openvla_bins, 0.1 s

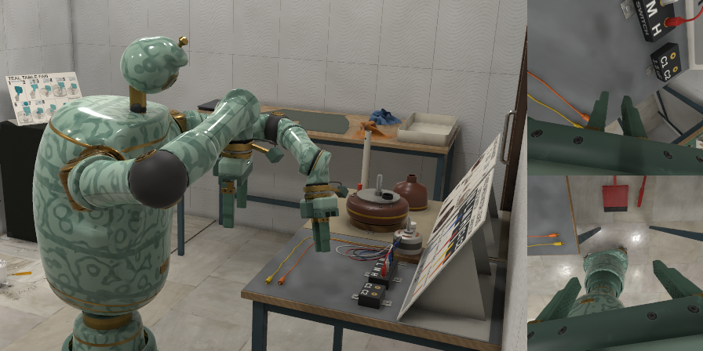R -58 74 1283, -3 96 29, -18 28 -94, 110. L 145 176 1537, 9 100 -5, 40 -8 -91, 21. Base. Camera 1519, 3 -96 -29

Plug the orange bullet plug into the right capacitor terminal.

128 128 128 128 128 128 255 117 131 127 120 107 141 48 128 128 128
